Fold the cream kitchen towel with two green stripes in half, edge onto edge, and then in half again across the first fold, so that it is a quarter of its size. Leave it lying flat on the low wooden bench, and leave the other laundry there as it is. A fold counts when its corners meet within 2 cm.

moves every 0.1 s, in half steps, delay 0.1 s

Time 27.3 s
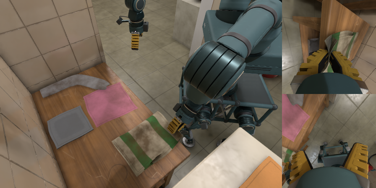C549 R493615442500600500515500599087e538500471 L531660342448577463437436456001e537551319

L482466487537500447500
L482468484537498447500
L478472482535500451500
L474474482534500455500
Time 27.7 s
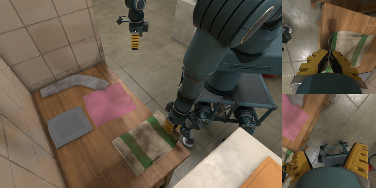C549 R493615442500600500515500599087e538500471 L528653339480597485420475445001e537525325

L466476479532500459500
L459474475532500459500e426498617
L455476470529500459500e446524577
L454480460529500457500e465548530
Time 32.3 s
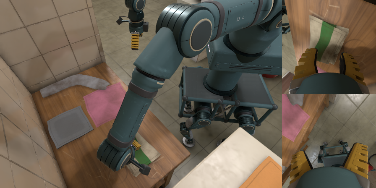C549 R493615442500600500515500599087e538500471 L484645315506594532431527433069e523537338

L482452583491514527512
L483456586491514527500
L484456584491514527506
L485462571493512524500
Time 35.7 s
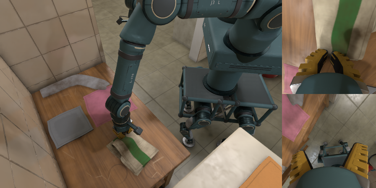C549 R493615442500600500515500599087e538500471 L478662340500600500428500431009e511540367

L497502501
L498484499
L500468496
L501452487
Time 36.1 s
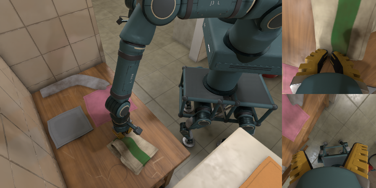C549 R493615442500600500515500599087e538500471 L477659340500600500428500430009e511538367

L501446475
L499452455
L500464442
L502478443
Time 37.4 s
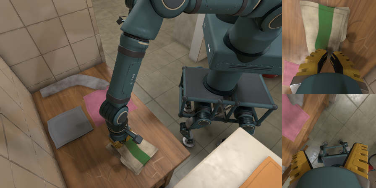C549 R493615442500600500515500599087e538500471 L478651325500600500433500426013e514534359

L494530499500492500500
L490526505
L486520508
L488516509
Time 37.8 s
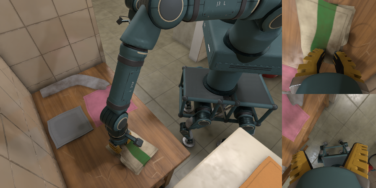C549 R493615442500600500515500599087e538500471 L477657325500600500436500423023e513541360

L486514508
L485516509
L483514508
L486514508
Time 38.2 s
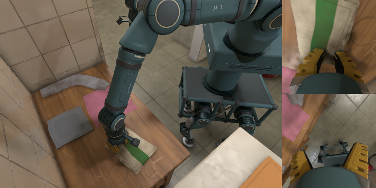C549 R493615442500600500515500599087e538500471 L473660327500600500436500423023e512545361

L489514507
L490514505
L493508503
L497502501
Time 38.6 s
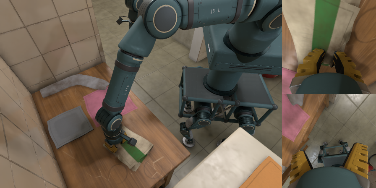C549 R493615442500600500515500599087e538500471 L471662328500600500436500423023e511547362

L499488502
L500472500502500501505
L502450501502500504500
L506434501506500506533
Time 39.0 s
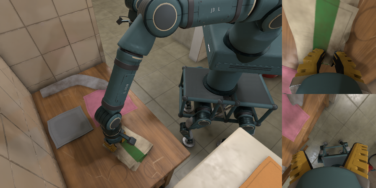C549 R493615442500600500515500599087e538500471 L471658328500600500436500423023e512542362

L511428505511500513500
L519432507516500519540
L519448507515500518526
L513464506512500514500
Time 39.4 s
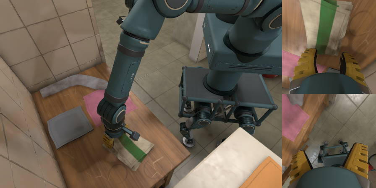C549 R493615442500600500515500599087e538500471 L473646329491599507436500423064e516528356

L507482504
hold
hold
hold
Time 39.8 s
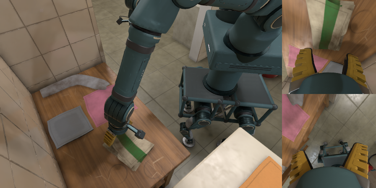C549 R493615442500600500515500599087e538500471 L475641330485598512436500423071e520522350

hold
L497502498499490497500
L492506498499478495500
L486510496497462489500
L483512494497450486500
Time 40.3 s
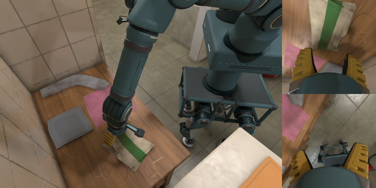C549 R493615442500600500515500599087e538500471 L474642329487599509448501414071e518524355

L478514494495442485500
L478514494495438485500
L478516494495438485500
L477518491496438484500
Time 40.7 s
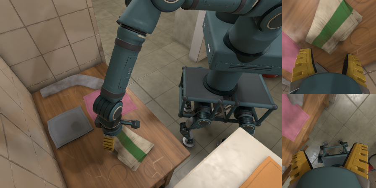C549 R493615442500600500515500599087e538500471 L470644328494600503483502401071e513531364

L478518489498438485500
L478518489500438488500
L479520492501436491500
L482520491501440491500
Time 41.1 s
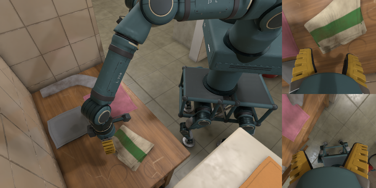C549 R493615442500600500515500599087e538500471 L465648326503600502527501404071e510543370

L485516493501452491500
L490512494501466494500
L491508495500474496500
L495510492499476497500e500532500
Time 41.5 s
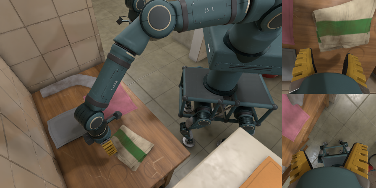C549 R493615442500600500515500599087e538500471 L462651325508600504558499418071e510554368

L496510491499476497500e500552523
L501510491500480496500e502578539
L495504497501486498500e506590544
L490502505e510572537
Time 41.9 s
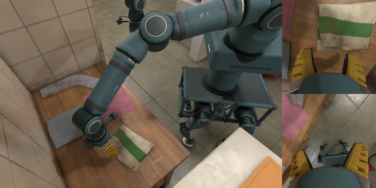C549 R493615442500600500515500599087e538500471 L462653323511599506568497427071e510563372

L490500508e508542521
L497498505e502520508
L500500500502500501500e504508505
hold
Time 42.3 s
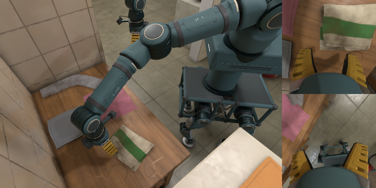C549 R493615442500600500515500599087e538500471 L461653324510599506569498428071e512574377

hold
hold
hold
L501496503499514502500
L503494507500530504500
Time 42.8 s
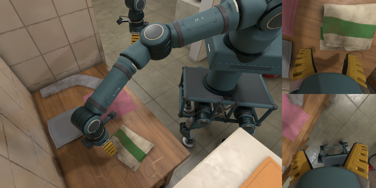C549 R493615442500600500515500599087e538500471 L461653324509599507569498427071e512574377

L504490512498550508500
L503488514498564508503e496490545
L504486516499572509500e498490546
L505490515499572509500e498490538
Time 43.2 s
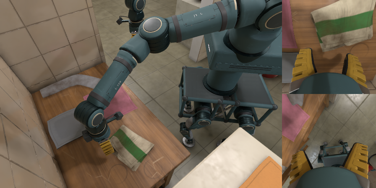C549 R493615442500600500515500599087e538500471 L462650327505600502531501405071e511572386

L506494518500572507500e498490534
L505500519504572505500e500494523
L506504520506574501500e501500514
L506510520508574498500e501504505
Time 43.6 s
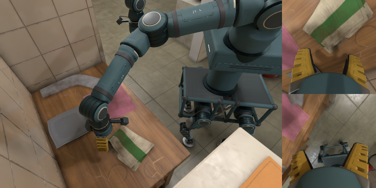C549 R493615442500600500515500599087e538500471 L463650330502600502487503401075e511570390

L507514523509572496500e499508497
L507520523511572493500e503512495
L505522522511570493500e502514489
L506522520511568493500e503516490
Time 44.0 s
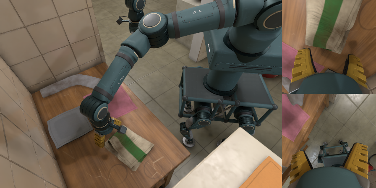C549 R493615442500600500515500599087e538500471 L464654335509599507435511425075e511572390

L506516518510556495500e503514495
L504512512508540495500
L502508508504522498500
hold
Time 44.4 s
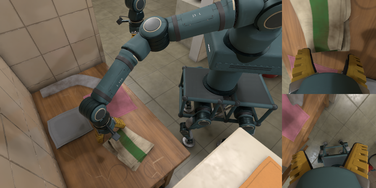C549 R493615442500600500515500599087e538500471 L465656338515599509416517448075e512574390

hold
hold
L501508498501500498500
L501516498
L500522500502498497500
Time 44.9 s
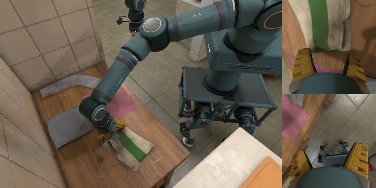C549 R493615442500600500515500599087e538500471 L465657338515598509415518450075e512576388

L497520501502498497500
L498518499
L501518498501500498500
hold
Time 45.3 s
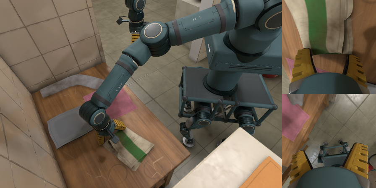C549 R493615442500600500515500599087e538500471 L465662338517598511416520449075e513578385

hold
L500504500
L500504500501500498495
hold
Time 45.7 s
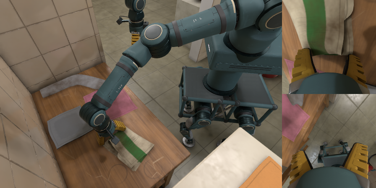C549 R493615442500600500515500599087e538500471 L465662338517598511416520449075e513578384

L500504500501500498495
hold
L502504501
L502504501503500499490
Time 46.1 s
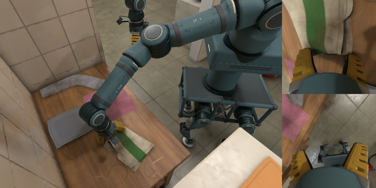C549 R493615442500600500515500599087e538500471 L465662338517598510416520449072e513578384

L502504501503500499493
L500504500500498500493
L498504499499500502490
L498504499499500502500
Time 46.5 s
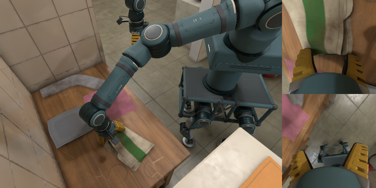C549 R493615442500600500515500599087e538500471 L464662338516598510416519449064e512578385

L497502498499500502490
L495502497498500503490
L495502497498500503490
L497502498498500503493
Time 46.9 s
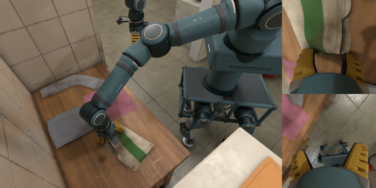C549 R493615442500600500515500599087e538500471 L464662337514599509416516449057e512578385

L497502498497500505500
L497502498497500505500
L497500498497500505500
hold
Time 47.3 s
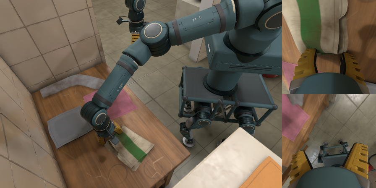C549 R493615442500600500515500599087e538500471 L463662337511599507415513449053e512577387

hold
hold
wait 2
L500490500
L500478500500500500512
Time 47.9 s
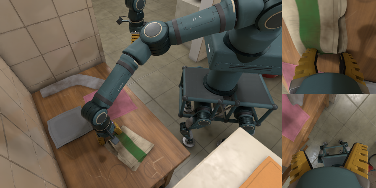C549 R493615442500600500515500599087e538500471 L463662337510599506415512449053e512577387

L503476502500496500500e498490515
L507484507501494498534
L514498511502492497500
L516508512502490497500
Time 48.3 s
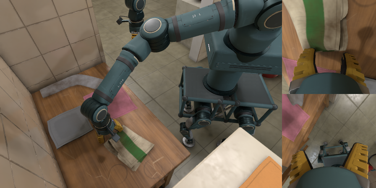C549 R493615442500600500515500599087e538500471 L464658338510599507416512446071e512575390

L512508507
L503504502501498498500
L500508500
L500514500501500498500
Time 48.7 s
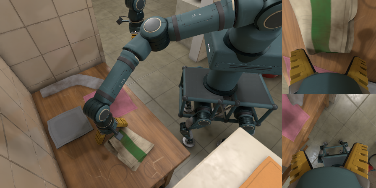C549 R493615442500600500515500599087e538500471 L466660339511599508419514443087e512575391

L500518500
L500518500501500498500
L500518500
L500516500501500498497
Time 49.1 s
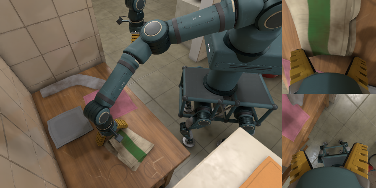C549 R493615442500600500515500599087e538500471 L466663339513599509419515443087e513578389

L500510500
L500504500499500502493
L500504500498500503500
L500504500498500503494
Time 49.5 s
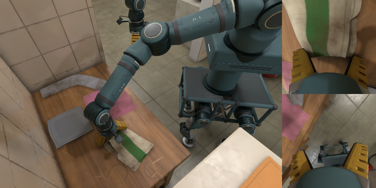C549 R493615442500600500515500599087e538500471 L465664339512599508419514443083e513578388

L500504500498500503500
L500504500499500502490
L498502499499500502490
L500502500
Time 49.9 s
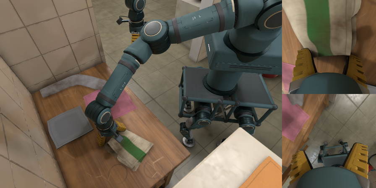C549 R493615442500600500515500599087e538500471 L465664338508600506418510443074e513578390

L500502500
L498500499502500497492
hold
L498502499501500498495
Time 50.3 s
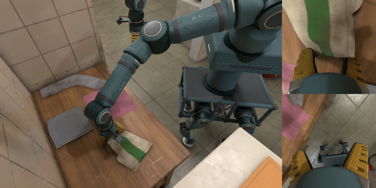C549 R493615442500600500515500599087e538500471 L464663338508599506419510443067e513577389

L498502499
L499502497501500498490
L499502497501500498490
L498502499500500500507
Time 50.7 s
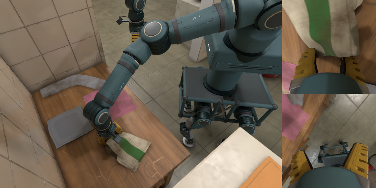C549 R493615442500600500515500599087e538500471 L463663337508599506419510443057e512577388

hold
hold
hold
hold
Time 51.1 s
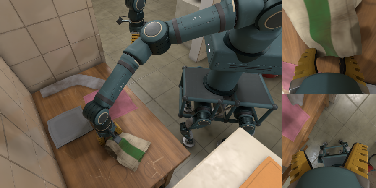C549 R493615442500600500515500599087e538500471 L463663337508599506419510443064e512577388

L501502498501500498497
L501500498
hold
hold
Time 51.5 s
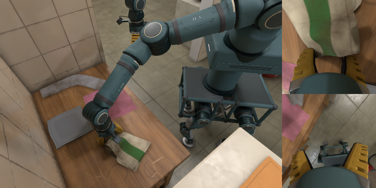C549 R493615442500600500515500599087e538500471 L463663337509599506419511443063e512577388

hold
L498502499499500502511
L497504498499500502517
L495504497499500502500
L493506496499500502522
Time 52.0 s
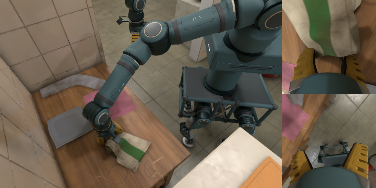C549 R493615442500600500515500599087e538500471 L463663337508600506418510443063e513578387

L493508496
L495506497e502512492
L495506497499500502500
hold
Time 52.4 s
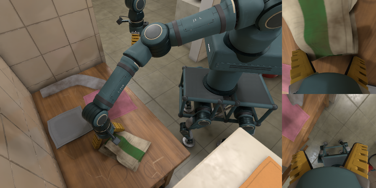C549 R493615442500600500515500599087e538500471 L462665336508600505418509443085e513580386

L497488498
L498472499
L501452498501498503500
L504440498502494504500
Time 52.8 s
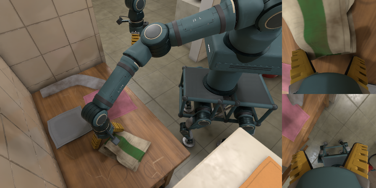C549 R493615442500600500515500599087e538500471 L461662335507600505418508443085e512578387

L510438492504486509500e491458527
L516444489508478514496e493458526
L522454487508474517500
L520460486508472517494
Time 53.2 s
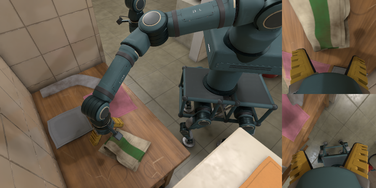C549 R493615442500600500515500599087e538500471 L463651334500600508424505436085e511569392

L520464486508474517500
L518464485508474517500
L516470489508478514500
L511478493506484509500
